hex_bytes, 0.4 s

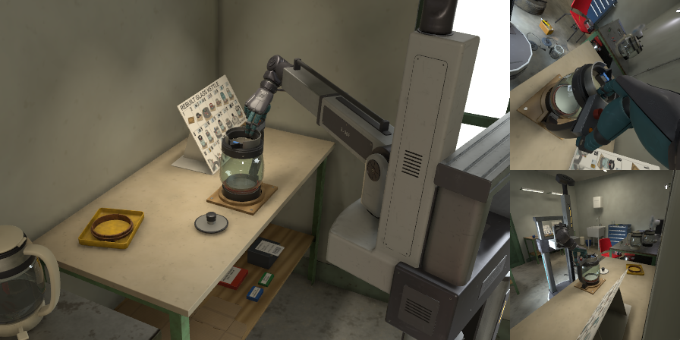R 23 797 1810, -21 97 10, -44 0 -90, 84, tips 15 -3 122, 24 98 121, 6 96 123, -8 28 64, -17 31 57. Base. Camera 1041, 1 47 88, 100 -3 0

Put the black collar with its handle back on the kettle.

81D7FF8768008008003FF800800800800800800800800800800800800800800800800800800
